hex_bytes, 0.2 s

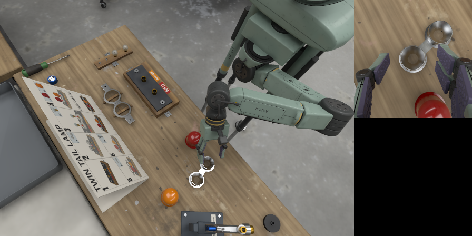R 215 777 218, 10 85 -52, -98 0 -18, 68. Camera 1714, 10 90 42, 99 -11 0

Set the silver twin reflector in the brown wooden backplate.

7747FF92F8008008006F1
